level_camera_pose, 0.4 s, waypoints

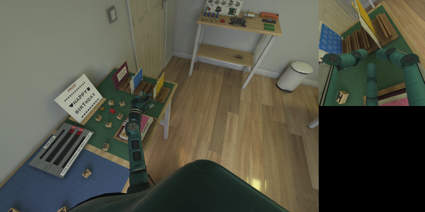R -71 630 550, 29 50 82, 26 78 -57, 20, tips 0 -18 153, 16 9 152, -16 9 152. Base. Head -52 52. Camera 737, 0 78 62, 100 1 0
R482657387529550582526578443020t500500500i500500500m500500500 B500500500 E500500

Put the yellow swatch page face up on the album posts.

R481658388530550581526578443020 B497500499
